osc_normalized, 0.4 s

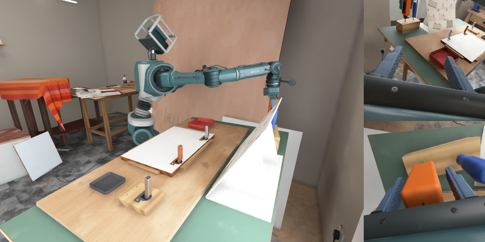R 561 -536 168, 9 -8 -99, -62 -79 1, 72. L 430 27 248, 0 -98 -21, -100 0 0, 74. Base. Camera -146 -1329 430, 25 91 -32, 96 -27 -1

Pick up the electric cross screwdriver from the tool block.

[-0.001, 0.001, -0.007, 0.000, 0.000, 0.000, 0.42, 0.000, 0.000, 0.000, 0.000, 0.000, 0.000, -0.35, 0.000, 0.000, 0.000]
